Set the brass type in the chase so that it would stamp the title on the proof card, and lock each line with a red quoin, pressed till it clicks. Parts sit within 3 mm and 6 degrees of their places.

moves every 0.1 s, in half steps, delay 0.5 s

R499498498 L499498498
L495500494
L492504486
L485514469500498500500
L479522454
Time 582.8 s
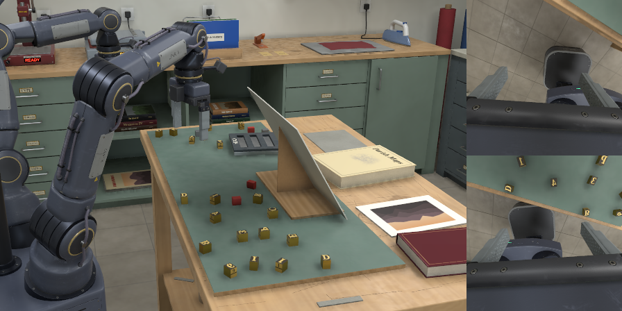C520 R471615599500600500559500419110e434569531 L407618687500600500559500419110e339568649

L479524454
L484518464500498500500
R499500498 L492510481
hold
L498498497
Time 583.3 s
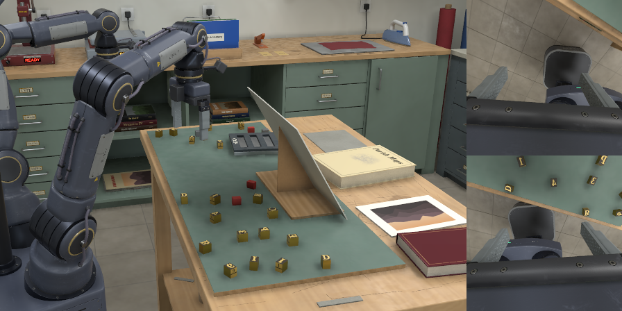C520 R471615599500600500559500419110e434569531 L406620684500600500559500419110e337568648

hold
hold
hold
hold
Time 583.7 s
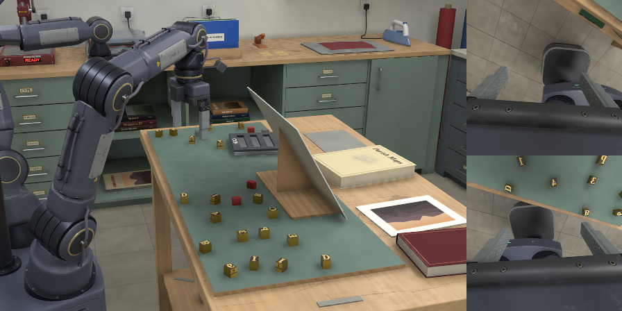C520 R471615599500600500559500419110e434569531 L402624677500600500560500420110e331568645

L498498497
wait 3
B500500498
B502500491
B504500481
B506500471
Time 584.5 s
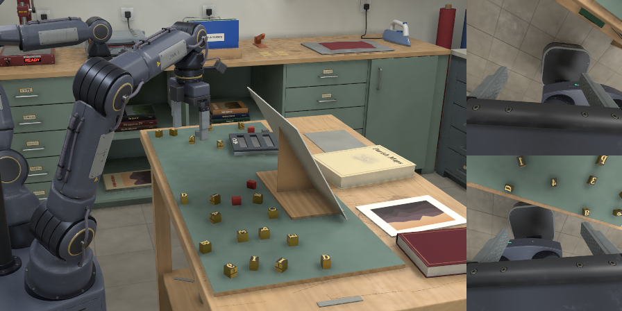C520 R471615599500600500559500419110e434569531 L402623677500600500560500420110e331568645

B507500463
B509500454
B510500447
B512500438
B513499431
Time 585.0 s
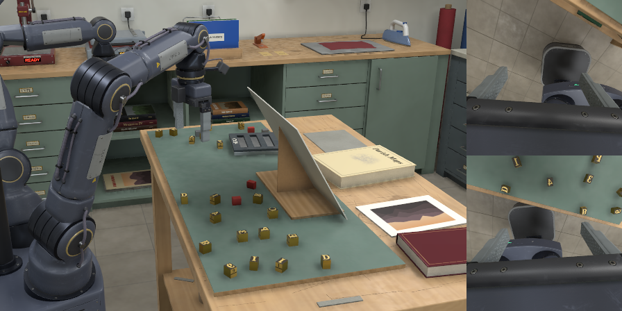C520 R473615596500600500556500417110e433569530 L407623676500600500557500418110e334568646

B515499426
B515499423
B516500418
B516499415
